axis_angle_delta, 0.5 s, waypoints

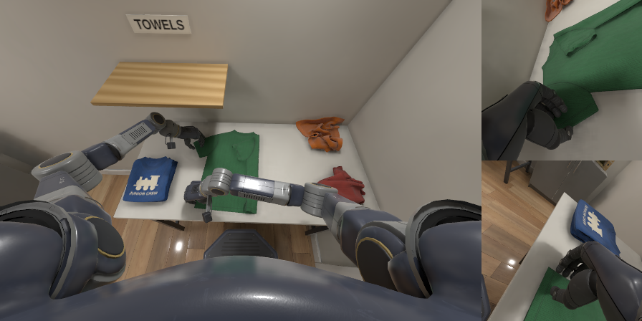R 287 175 27, 0 -1 -100, 11 99 -1, 24, tips 15 28 124, 21 66 125, 4 67 126, -13 67 122, -28 69 109. L 572 222 24, 1 -2 -100, -43 90 -2, 24, tips 15 -27 124, 21 -67 125, 4 -66 125, -12 -67 122, -27 -69 110. Base. Head 0 60. Camera 101 2 694, 50 0 -87, 0 -100 0

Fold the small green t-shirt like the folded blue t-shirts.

right position: -0.2 0.4 -0.5; rotation: 0.81 -0.59 -0.08 0.5; gripper: 2.5; thumb: 0.0 0.0 0.0; index: 0.0 0.0 0.0; middle: 0.0 0.0 0.0; ring: 0.0 0.0 0.0; little: 0.0 0.0 0.0
left position: 0.4 -0.2 -0.2; rotation: 0.94 0.33 -0.04 1.3; gripper: 2.4; thumb: 0.0 0.0 0.0; index: 0.0 0.0 0.0; middle: 0.0 0.0 0.0; ring: 0.0 0.1 0.0; little: 0.0 0.0 0.0
head: -0.1 -0.1
